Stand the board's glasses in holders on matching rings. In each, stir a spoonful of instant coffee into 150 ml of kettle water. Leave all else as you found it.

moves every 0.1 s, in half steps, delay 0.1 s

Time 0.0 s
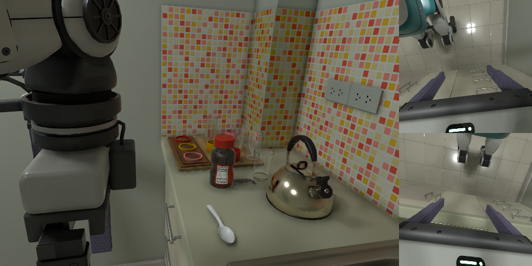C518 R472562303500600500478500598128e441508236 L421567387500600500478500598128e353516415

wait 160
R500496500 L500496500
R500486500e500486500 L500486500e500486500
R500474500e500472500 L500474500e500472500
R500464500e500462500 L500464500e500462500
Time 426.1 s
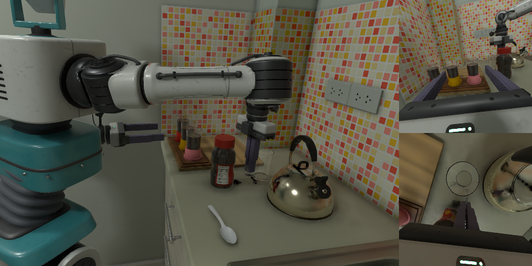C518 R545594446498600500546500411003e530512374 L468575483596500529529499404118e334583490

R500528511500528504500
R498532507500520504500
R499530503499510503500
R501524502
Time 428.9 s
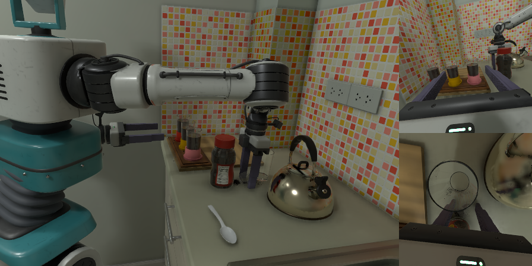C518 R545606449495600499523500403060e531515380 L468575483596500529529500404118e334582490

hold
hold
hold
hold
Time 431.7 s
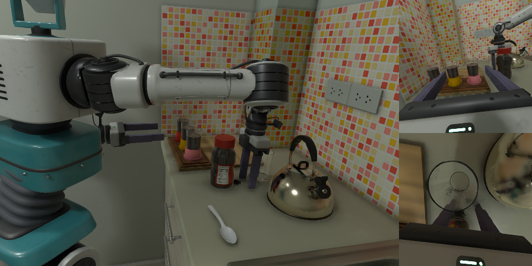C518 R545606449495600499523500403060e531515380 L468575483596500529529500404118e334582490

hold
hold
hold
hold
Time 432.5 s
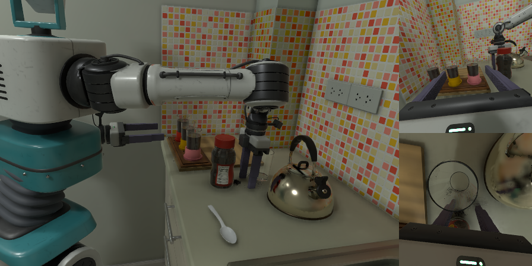C518 R545606449495600499523500403060e531515380 L468575483596500529529500404118e334582490

hold
hold
hold
hold
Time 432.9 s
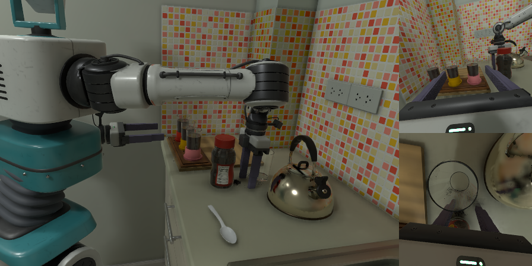C518 R545606449495600499523500403060e531515380 L468575483596500529529500404118e334582490

hold
hold
hold
hold
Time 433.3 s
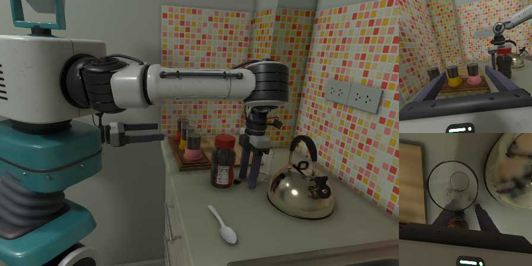C518 R545606449495600499523500403060e531515380 L468575483596500529529500404118e334582490

hold
hold
R500496500500500500512
R500490500
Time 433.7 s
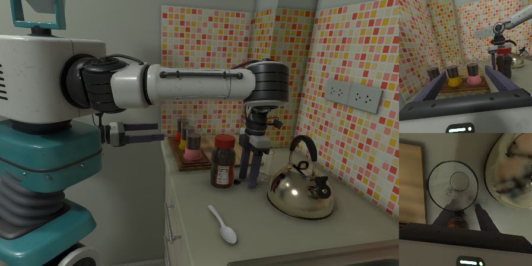C518 R545606449495600499523500403060e531515380 L468575483596500529529500404118e334582490

R500478500
R500464500500500500508
R498446501
R498430501
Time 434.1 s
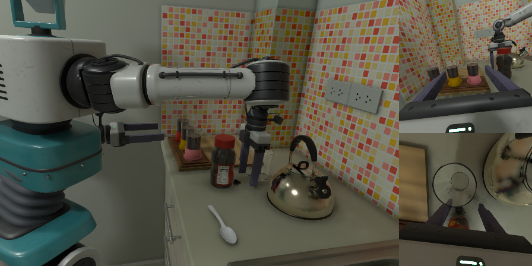C518 R545601449495600499523500403079e531514379 L468575483596500529529500404118e334582490

R497418499499500498500
R497410499e496474489
R497406499e495472493
R496408500500500500500e496476495
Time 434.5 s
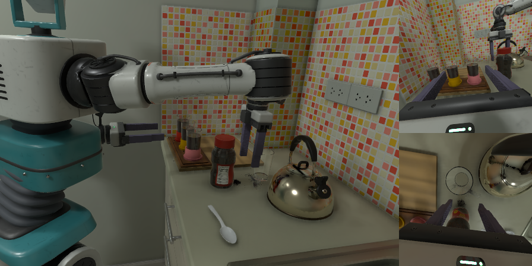C518 R544584448496600499523500403079e530510376 L468575483596500529529500404118e334582490

R497418499e496476501
R498432501e498482505
R498454501e498486507
R498472501e498492501
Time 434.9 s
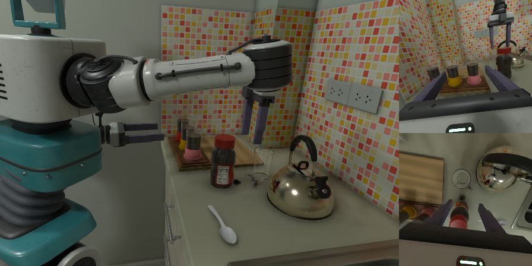C518 R544565448497600500523500403079e530505376 L468575483596500529529500404118e334582490

R500486500
R500498500499500498500
hold
hold
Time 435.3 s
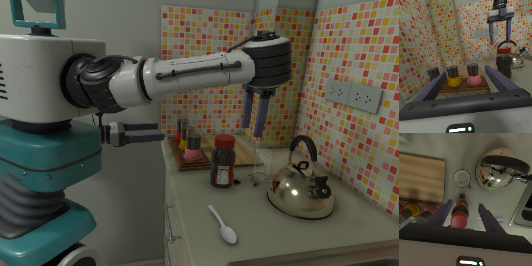C518 R544561448497600499523500403079e529504376 L468575483596500529529500404118e334582490

hold
hold
hold
hold
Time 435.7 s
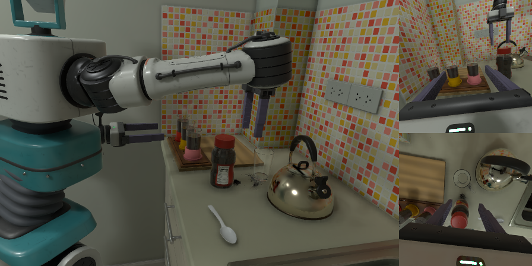C518 R544561448497600499523500403079e529504376 L468575483596500529529500404118e334582490

hold
hold
hold
hold
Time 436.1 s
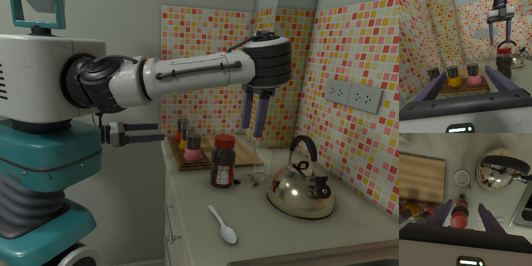C518 R544561448497600499523500403079e529504376 L468575483596500529529500404118e334582490

hold
hold
hold
hold
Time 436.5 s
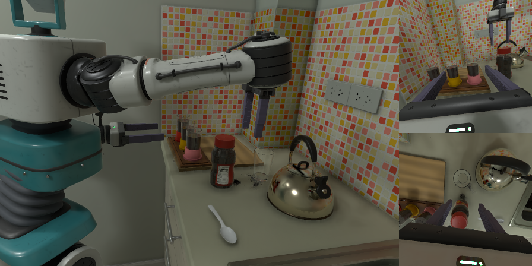C518 R544561448497600499523500403079e529504376 L468575483596500529529500404118e334582490

hold
hold
hold
hold
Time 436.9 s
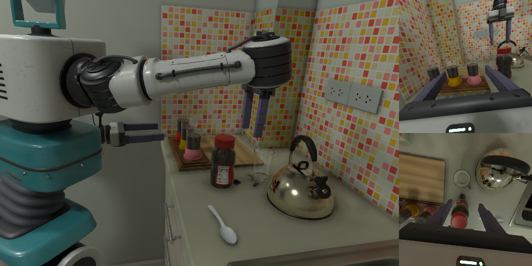C518 R544561448497600499523500403079e529504376 L468575483596500529529500404118e334582490

hold
hold
hold
hold
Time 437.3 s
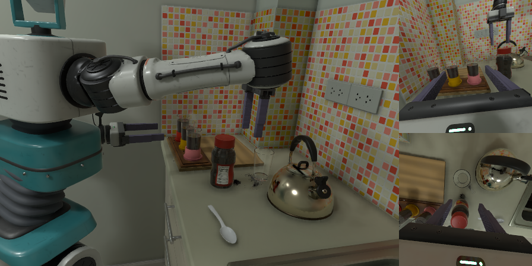C518 R544561448497600499523500403079e529504376 L468575483596500529529500404118e334582490

done
